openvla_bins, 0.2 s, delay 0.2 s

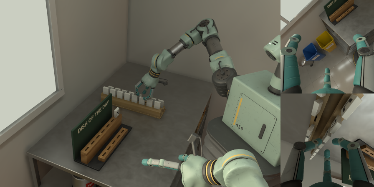R 13 5 1595, -37 70 61, -39 48 -79, 33, tips 0 -25 147, 21 12 146, -21 12 147. L 77 230 813, -62 24 75, 62 -44 66, 142, tips 0 82 147, 71 -41 147, -71 -41 147. Base. Camera 991, 6 -84 -54

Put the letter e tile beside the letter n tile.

127 135 132 128 128 128 33 128 132 128 126 127 128 130 126 128 128 128 128 128 128 128 255 128 128 128 128 128 128 128 128 128 128 128 128
